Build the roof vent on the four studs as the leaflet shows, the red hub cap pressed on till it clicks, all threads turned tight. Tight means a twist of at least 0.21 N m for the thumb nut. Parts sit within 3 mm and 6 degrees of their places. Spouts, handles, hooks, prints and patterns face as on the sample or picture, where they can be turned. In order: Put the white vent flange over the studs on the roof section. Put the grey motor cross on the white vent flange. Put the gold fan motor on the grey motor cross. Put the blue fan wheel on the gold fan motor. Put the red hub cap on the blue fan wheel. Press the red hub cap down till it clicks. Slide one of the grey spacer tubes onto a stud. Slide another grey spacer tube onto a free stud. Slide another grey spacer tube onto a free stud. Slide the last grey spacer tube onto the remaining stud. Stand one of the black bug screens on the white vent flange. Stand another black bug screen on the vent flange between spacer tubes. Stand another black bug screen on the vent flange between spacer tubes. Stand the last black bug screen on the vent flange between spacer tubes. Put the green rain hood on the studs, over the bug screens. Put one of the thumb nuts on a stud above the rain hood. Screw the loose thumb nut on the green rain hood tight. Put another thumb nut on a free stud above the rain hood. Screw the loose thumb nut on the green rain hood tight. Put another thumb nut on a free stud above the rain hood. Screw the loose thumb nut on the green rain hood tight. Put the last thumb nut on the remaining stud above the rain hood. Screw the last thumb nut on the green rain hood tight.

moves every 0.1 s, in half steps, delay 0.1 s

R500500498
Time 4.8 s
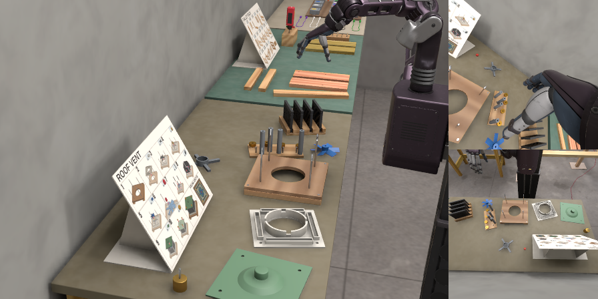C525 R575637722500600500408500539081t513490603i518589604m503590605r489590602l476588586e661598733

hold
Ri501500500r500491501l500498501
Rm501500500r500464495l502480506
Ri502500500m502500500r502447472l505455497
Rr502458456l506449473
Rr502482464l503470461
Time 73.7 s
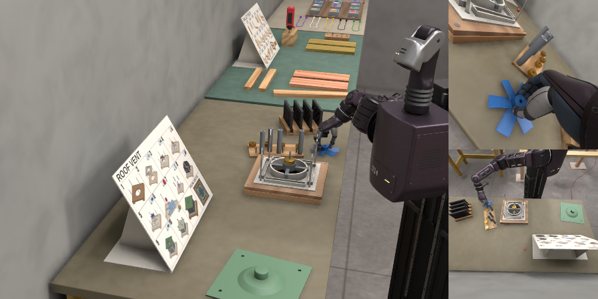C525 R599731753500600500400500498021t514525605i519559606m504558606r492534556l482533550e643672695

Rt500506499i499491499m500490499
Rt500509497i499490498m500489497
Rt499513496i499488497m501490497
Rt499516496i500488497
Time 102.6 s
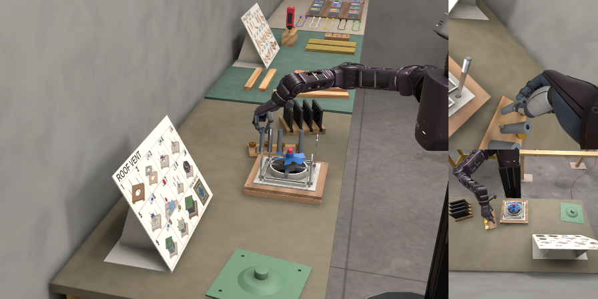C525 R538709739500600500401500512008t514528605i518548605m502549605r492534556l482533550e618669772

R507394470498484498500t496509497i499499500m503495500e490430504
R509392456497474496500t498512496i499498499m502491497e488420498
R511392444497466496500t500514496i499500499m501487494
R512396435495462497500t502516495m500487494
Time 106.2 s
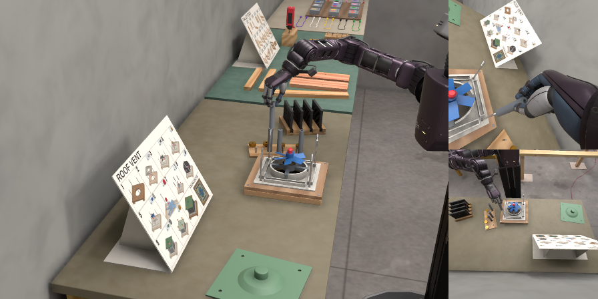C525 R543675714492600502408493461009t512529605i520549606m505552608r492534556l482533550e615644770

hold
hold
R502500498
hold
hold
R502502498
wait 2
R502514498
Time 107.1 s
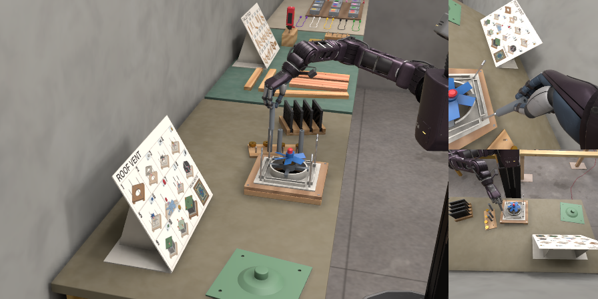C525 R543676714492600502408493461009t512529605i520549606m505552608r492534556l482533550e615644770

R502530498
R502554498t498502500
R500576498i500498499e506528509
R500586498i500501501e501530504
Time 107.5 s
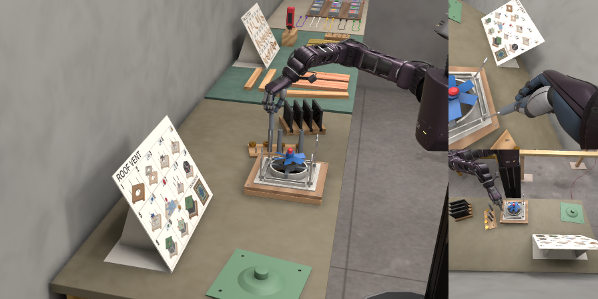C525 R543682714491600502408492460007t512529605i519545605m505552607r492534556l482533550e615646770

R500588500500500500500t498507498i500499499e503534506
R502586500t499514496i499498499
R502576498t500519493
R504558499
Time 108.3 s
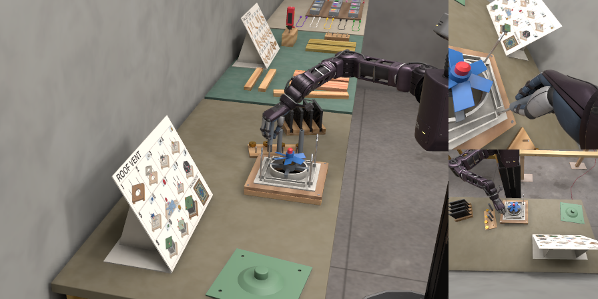C525 R543705714491600502409493460010t511527605i519547605m505550607r492534556l482533550e614657771

Rt501517496
Rt501520494
R504502499t502521491
R502506500
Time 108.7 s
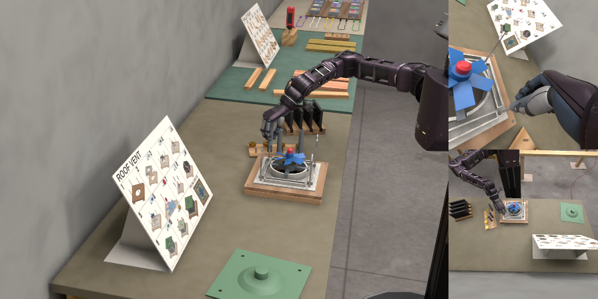C525 R543705714491600502409493460008t512529606i519547605m505552608r492534556l482533550e615657771

R502510500
R502512500
R502512498
R502512498
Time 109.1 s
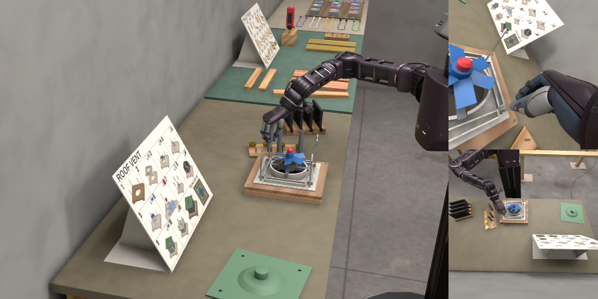C525 R543707714491600502409493460008t513530605i519548605m505552608r492534556l482533550e615658771

R502512500
R502512500
R502512500
R502510498
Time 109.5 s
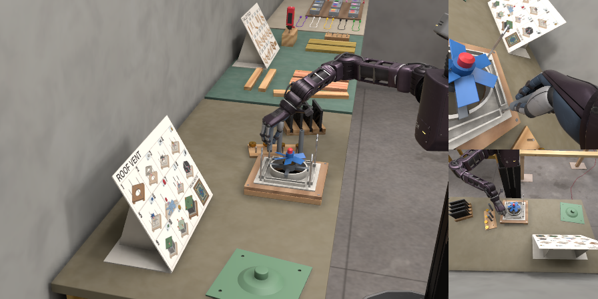C525 R543710714492600502408493460008t513530605i519548605m505552608r492534556l482533550e614659771

R502510498
R502512498
R502512498
R502510498
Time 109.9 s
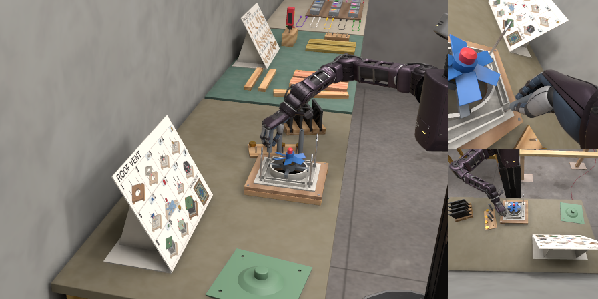C525 R543712714492600502408493460008t513530605i519548605m505552608r492534556l482533550e614660770

hold
hold
hold
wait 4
Rt499501499i500498499m500493497
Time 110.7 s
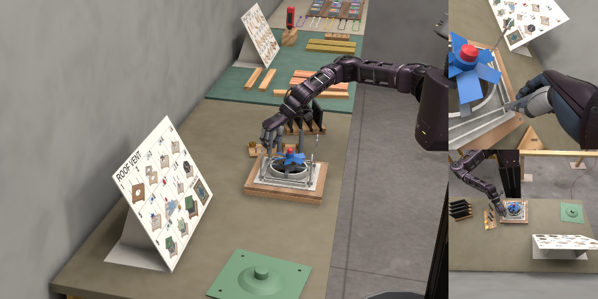C525 R543713714491600502408493460008t513530605i519548605m505552608r492534556l482533550e614661770

Rt499500500i500499500m500499500
Rt500499500i500502500m500502500
Rt501499500i500505500m500505500
R502498500t501495499i500509500m500508499
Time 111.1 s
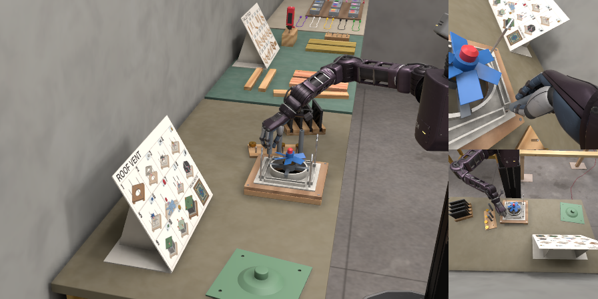C525 R543713714491600502408493460012t512527605i519548605m505554608r492534556l482533550e614661770

Rt500491499i500510500m500508498
Rt500493499m500504498
Rt500497500m500500499
hold
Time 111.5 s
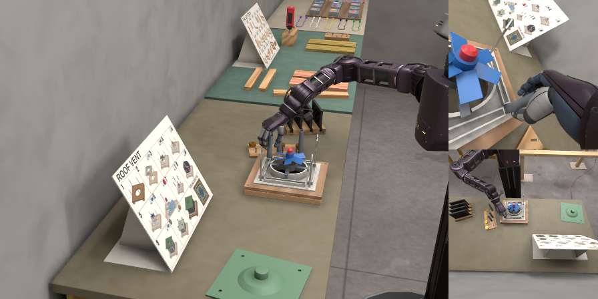C525 R543713714491600502408493460028t513519604i519559605m505561606r492534556l482533550e614661770

hold
Ri501500500
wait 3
R504486497t500499500i500501500
R504468497
R502438498e503466506
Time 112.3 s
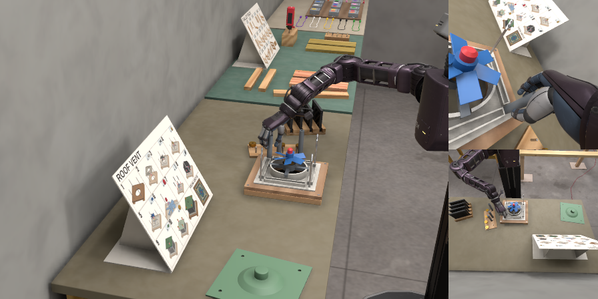C525 R543712714491600502408493460028t513519604i520560605m505560606r492534556l482533550e614661770

R502414500
R514398510
R530402522500500498500
R554434546499500496500
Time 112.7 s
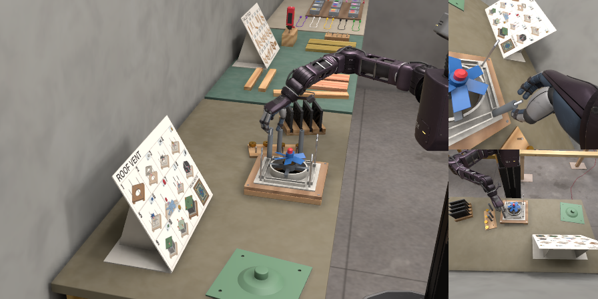C525 R544695715491600502408493460029t513519604i520560605m505560606r492534556l482533550e615653772

R575480565499500494500
R585518576499500492500
R585536574499500492500
R582550572499500492500
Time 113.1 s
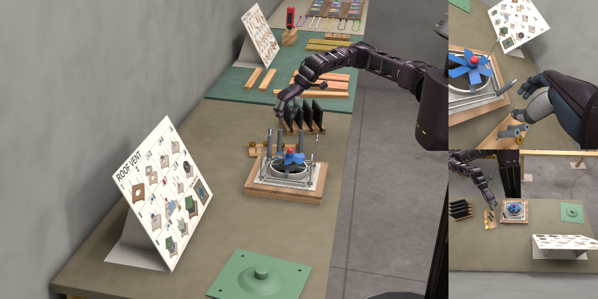C525 R558692728495600501408495461029t513518604i520560605m505560606r492534556l482533550e628651782

R577558567499500492500
R561570551
R540576532499500496500
R519566515
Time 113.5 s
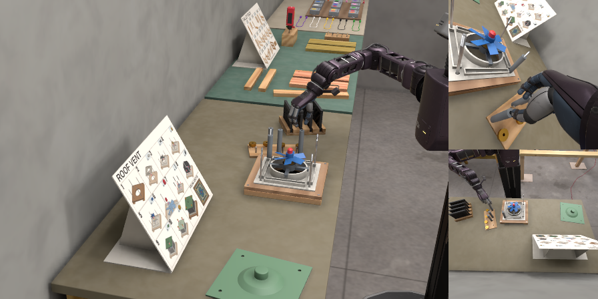C525 R572704740499600500408499461029t513518604i520560605m505560606r492534556l482533550e646655790

R507546505
R500522500
R500508498
hold
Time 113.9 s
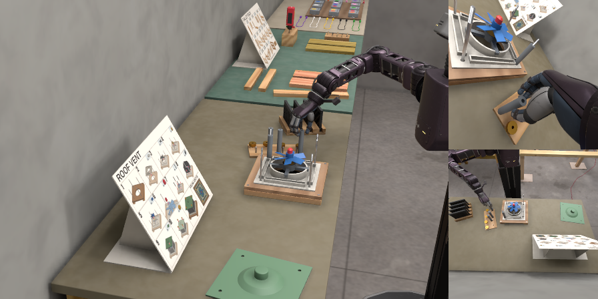C525 R574712742499600500408499461029t513518604i520560605m505560606r492534556l482533550e648657790

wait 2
Rt501512500i498494501m498493501
hold
Ri498494501m499492500
Ri499492499m500493499
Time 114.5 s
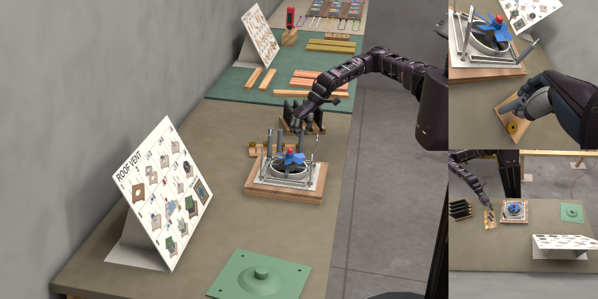C525 R574713742500600500408499461016t513527605i519556606m503555607r492534556l482533550e648657790

Rt500503500i499491498m501493498
Rt500506499i499488497m501491497
Rt500509498i499488496
Rt501514496i499487495
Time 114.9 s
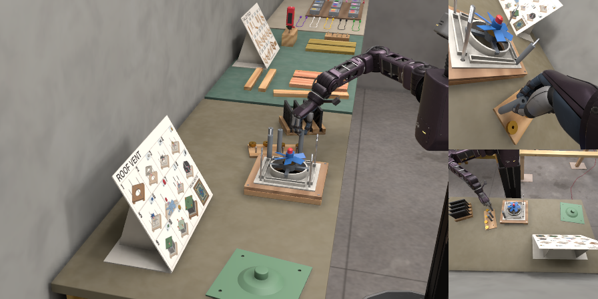C525 R574712742500600500408499461011t513526606i518550606m503549606r492534556l482533550e648657790

Rt501517495
Rt500519494i499488495
hold
hold
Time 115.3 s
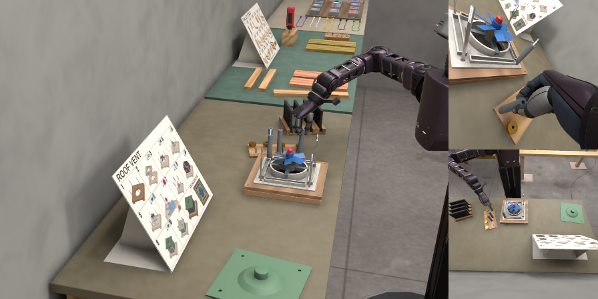C525 R574712742500600500408499461010t512526606i517548606m504548606r492534556l482533550e648657790

R502488498
R502470498
R502442498
R499420496
